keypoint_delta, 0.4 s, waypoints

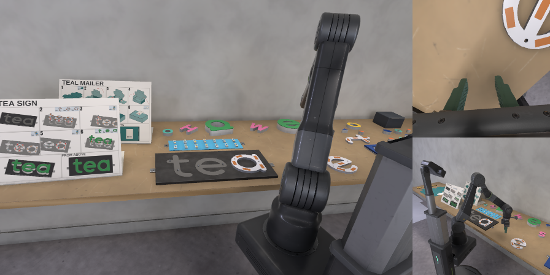R 500 519 969, -1 100 0, 81 1 -59, 44. Base. Camera 586, 3 44 90, 100 -6 0

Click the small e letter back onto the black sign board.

R656505520523500518481499481 B500500500
